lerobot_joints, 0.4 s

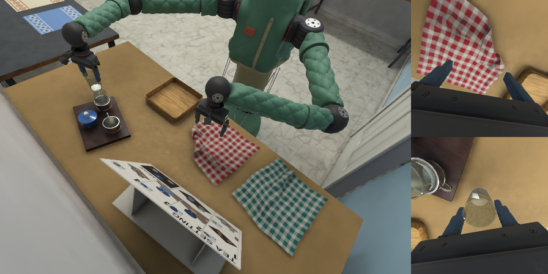R joints 80 58 -72 81 83 -99 11, 869 -536 904, 0 0 -100, 18 -98 0, 62. L joints 82 32 -72 96 -96 104 -118, 813 87 932, 0 0 -100, 0 -100 0, 110. Torso joints 541. Base. Camera 1325 276 1618, -54 -21 -81, -51 85 12
{"right_j1.pos": 80.2, "right_j2.pos": 57.9, "right_j3.pos": -71.6, "right_j4.pos": 81.0, "right_j5.pos": 82.9, "right_j6.pos": -98.7, "right_j7.pos": 11.5, "right_grip.pos": 57, "left_j1.pos": 81.8, "left_j2.pos": 32.4, "left_j3.pos": -72.4, "left_j4.pos": 96.4, "left_j5.pos": -96.0, "left_j6.pos": 103.5, "left_j7.pos": -117.8, "left_grip.pos": 100, "t1.pos": 541.0, "forward.pos": 0.0, "left.pos": 0.0, "turn_left.pos": 0.0}

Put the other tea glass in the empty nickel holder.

{"right_j1.pos": 85.9, "right_j2.pos": 53.6, "right_j3.pos": -70.6, "right_j4.pos": 78.3, "right_j5.pos": 83.9, "right_j6.pos": -104.9, "right_j7.pos": 13.2, "right_grip.pos": 50, "left_j1.pos": 81.8, "left_j2.pos": 32.3, "left_j3.pos": -72.4, "left_j4.pos": 96.3, "left_j5.pos": -96.0, "left_j6.pos": 103.5, "left_j7.pos": -117.9, "left_grip.pos": 100, "t1.pos": 540.7, "forward.pos": 0.0, "left.pos": 0.0, "turn_left.pos": 0.0}
